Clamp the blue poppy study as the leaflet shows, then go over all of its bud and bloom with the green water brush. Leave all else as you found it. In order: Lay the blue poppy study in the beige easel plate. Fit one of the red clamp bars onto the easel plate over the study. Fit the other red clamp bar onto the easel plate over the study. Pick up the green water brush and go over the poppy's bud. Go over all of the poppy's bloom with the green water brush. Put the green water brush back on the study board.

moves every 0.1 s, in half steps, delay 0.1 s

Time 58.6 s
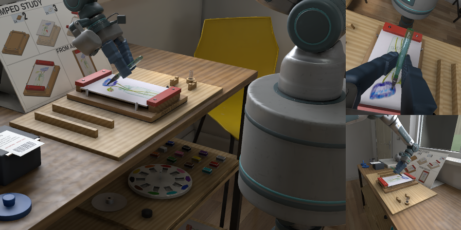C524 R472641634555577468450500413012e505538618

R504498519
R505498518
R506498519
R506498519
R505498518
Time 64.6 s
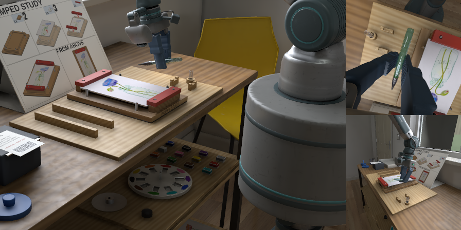C524 R497645664523597494451506413012e529514624

R556528537519500526500
R547532531517500522500
R534530522513500515500
R521522513509500508500
R511512507506500506500
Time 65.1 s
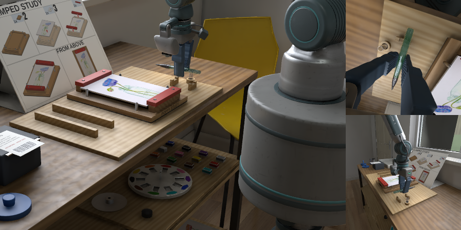C524 R509653673503600509450509414012e540508628

R506504503
R504500502
hold
hold
hold
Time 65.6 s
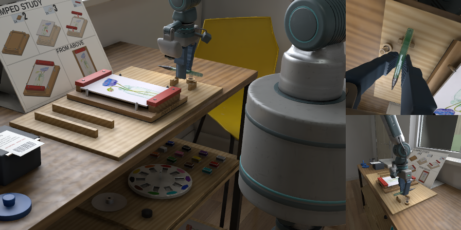C524 R511655674501599511450510414012e541509629

hold
hold
R501496497
hold
R501498497
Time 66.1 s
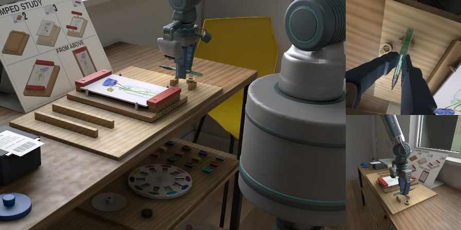C524 R511655674501599511450510414012e541509629

hold
hold
R500512500503500501500
R498526501
R498530501503500501500
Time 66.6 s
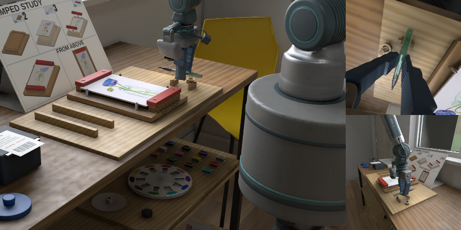C524 R510657674501599512450511414012e540509630

R500524500
R502516499
R502508499501500502510
R502502499500500500504
hold
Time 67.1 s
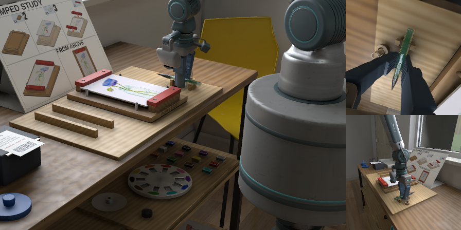C524 R510662674501599512450511414012e538513632

hold
hold
hold
hold
R501494497
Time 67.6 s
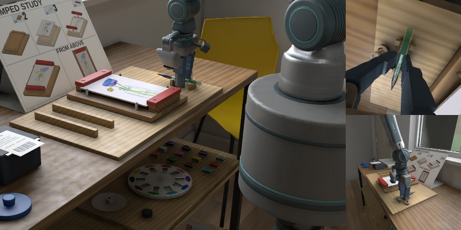C524 R510662674501599512450511414017e537514633

R501488497
R500474496
R500456496500500500508
R499432494
R498418492500500500516
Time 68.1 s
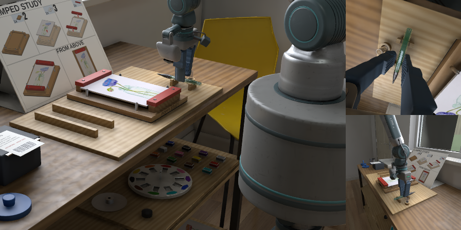C524 R510655674501599512450511414025e539510630

R496418489
R494430490500500500504
R495450491
R497466495
R500480496
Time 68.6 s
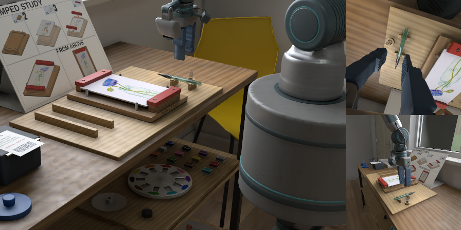C524 R509638671501599513450511414039e546499620

R501486497
hold
hold
hold
hold
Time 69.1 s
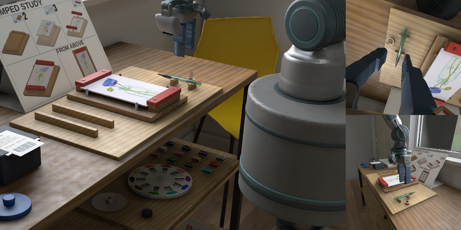C524 R508636671501599512450511414039e548498618

hold
hold
hold
hold
hold
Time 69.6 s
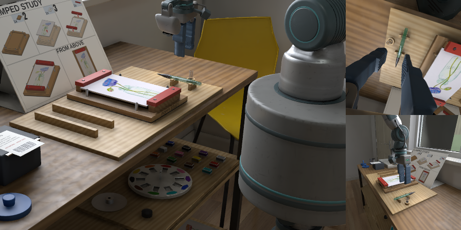C524 R508636671501599512450511414039e548498618

hold
hold
hold
hold
hold
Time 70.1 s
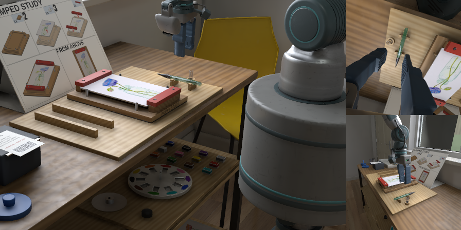C524 R508636671501599512450511414039e548498618

hold
hold
hold
hold
hold
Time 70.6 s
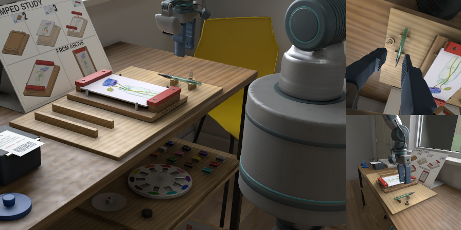C524 R508636671501599512450511414039e548498618

done
